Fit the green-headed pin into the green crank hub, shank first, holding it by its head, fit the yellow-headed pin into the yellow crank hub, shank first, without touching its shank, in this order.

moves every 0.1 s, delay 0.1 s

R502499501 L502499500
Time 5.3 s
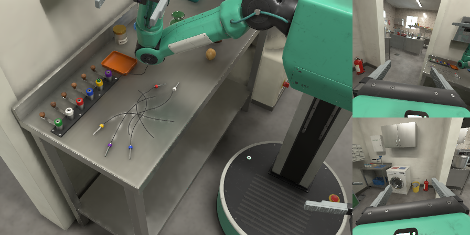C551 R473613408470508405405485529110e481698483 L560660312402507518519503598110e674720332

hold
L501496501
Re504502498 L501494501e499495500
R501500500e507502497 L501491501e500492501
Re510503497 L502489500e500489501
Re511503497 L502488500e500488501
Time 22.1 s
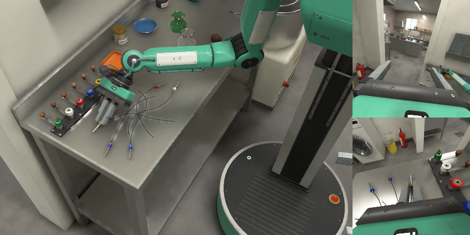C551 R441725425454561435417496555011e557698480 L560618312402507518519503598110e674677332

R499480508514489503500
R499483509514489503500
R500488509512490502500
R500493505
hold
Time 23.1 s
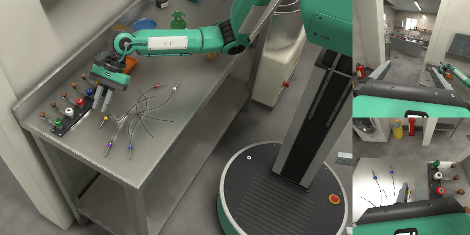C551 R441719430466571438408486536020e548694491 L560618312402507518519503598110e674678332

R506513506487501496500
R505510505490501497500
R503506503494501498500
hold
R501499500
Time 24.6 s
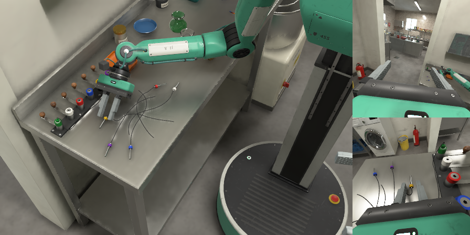C551 R443730431469559425407500538027e552695489 L560618312402507518519503598110e674678332

hold
hold
hold
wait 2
R501488502503497503500
R500477503505493505500
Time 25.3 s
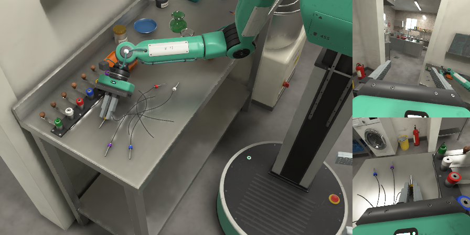C551 R443729431470560426407498537011e552695489 L560618312402507518519503598110e674678332

R500475504508490507500
R500479505509488508500e486493516
R500482505510487509500e485492516
R500484506511487509500e484491517
R499486507511486509500e484489518
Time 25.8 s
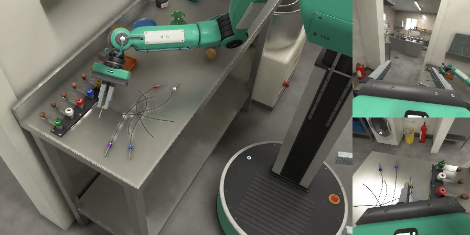C551 R443719434475567430403481517011e546692497 L560618312402507518519503598110e674678332

R499488508510486509500
R499490509510487509500
R499491509510487509500
R499493510510487509500
R499494510511487509500
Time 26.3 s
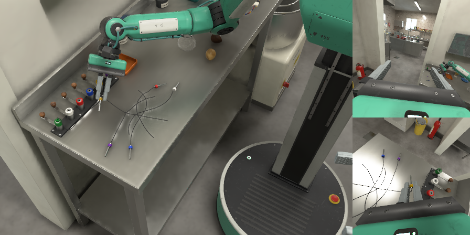C551 R441714438480577439408464484011e537684508 L560618312402507518519503598110e674677332

R499494510511487509500
R499493510510487509500e489489512
R499494510510487509500e491489512
R498494510511487510500e490488513
R499495510511487509500
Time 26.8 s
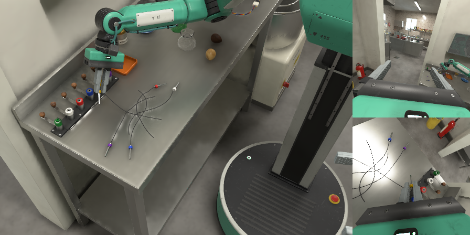C551 R440711443480584449421456458011e533679514 L560618312402507518519503598110e674678332

R499495510510487509500
R499495511510487509500
R499495511511487509500
R499495510511487509500
R499496510510487509500
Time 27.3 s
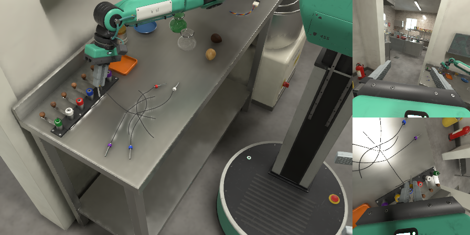C551 R439710449476589462442455432011e529671522 L560618313402507518519503598110e674678332

R499496510510487509500e496489510
R499496510511487510500
R498496510511487510500
R498497510510487509500
R499497511510487509500
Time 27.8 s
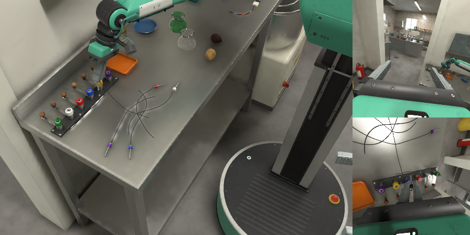C551 R438708454469591473468463413011e526664528 L560618312402507518519503598110e674678332

R499497511511487509500
R499497510511487509500
R498497510511487509500
R498497510510487509500
R499498511510487510500e503490508
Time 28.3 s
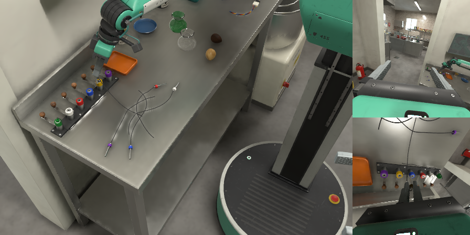C551 R436708459460590482496479402011e525656534 L560618312402507518519503598110e674678332

R499502511511487510500e503492507
R499505510510488509500
R498508509509489508500
R499508507507491506500
R500505505504495504500
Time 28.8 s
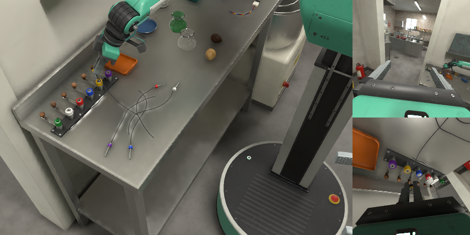C551 R435711465449585487522499403011e526651539 L560618312402507518519503598110e674678332

hold
hold
hold
hold
R505501500503500499500
R509503501505500499500
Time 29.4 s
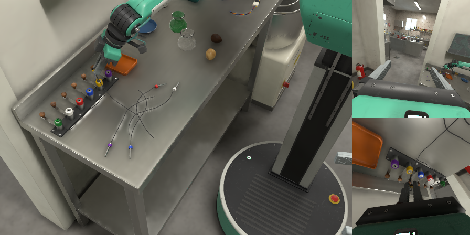C551 R435711465448584487524500403011e527651539 L560618312402507518519503598110e674678332

R507503501504500500500
R503502501
R502502501
R501502501
R501503500
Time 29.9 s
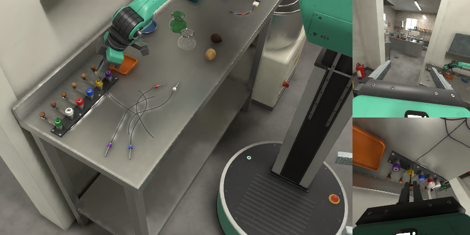C551 R437713465448585492524505403011e526651539 L560618312402507518519503598110e674678332

R501503500
hold
hold
hold
hold
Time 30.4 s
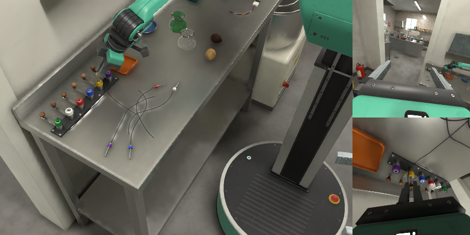C551 R437715465449585492524505403011e526651539 L560618312402507518519503598110e674678332

R501504500
R501509500
R501510500
R502511500
R502509500
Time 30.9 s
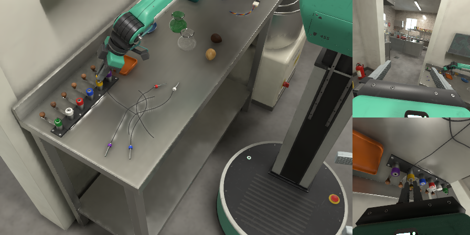C551 R437719465448585492524505403011e526653538 L560618313402507518519503598110e674678332

R502506500
R502505500e501505496
R502505500
hold
R502501500
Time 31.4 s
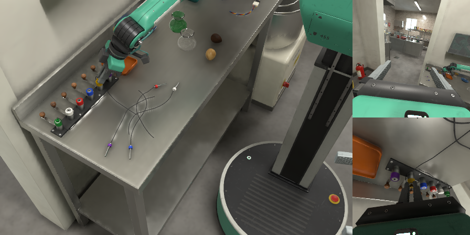C551 R437722465448585492524505403011e527655537 L560618313402507518519503598110e674677332

hold
hold
R502501500500500499516
hold
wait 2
R503492501
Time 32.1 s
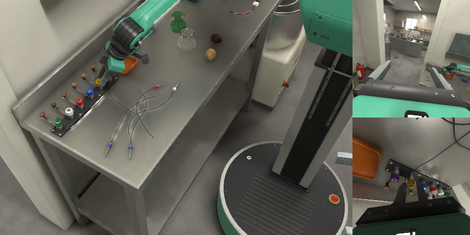C551 R437722465449586492524505403027e527655537 L560618312402507518519503598110e674678332

R507482501
R510472502500500501511
R512463502
R512459502500500500519e504486510
R511459502e503488509
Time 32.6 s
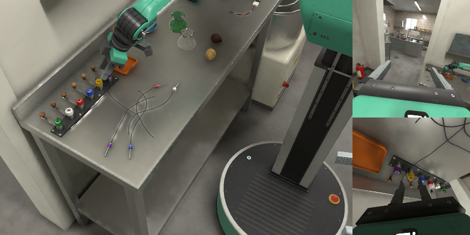C551 R440712466448585492524505403038e529650540 L560618313402507519519503598110e674678332

R510466502500500500506
R507476502e504497503
R504485501e504505498
Re502505497
hold
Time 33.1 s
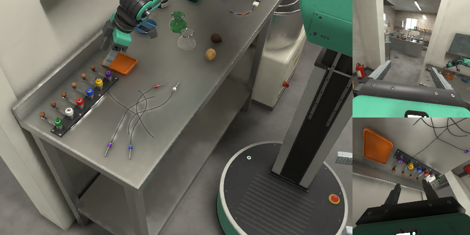C551 R444696466449585492524505403060e532647543 L560618313402507518519503598110e674678332

hold
hold
hold
hold
hold
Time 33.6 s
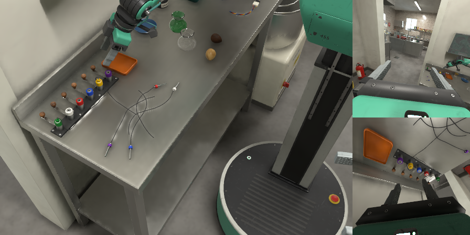C551 R444696466449585492524505403060e532647543 L560618313402507518519503598110e674677332

hold
hold
hold
hold
hold
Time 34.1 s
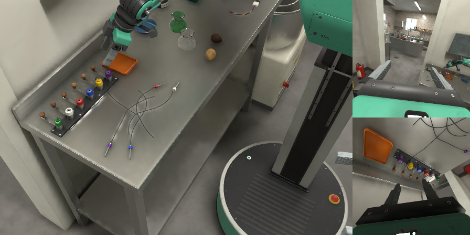C551 R444696466449585492524505403060e532647543 L560618313402507518519503598110e674677332

done
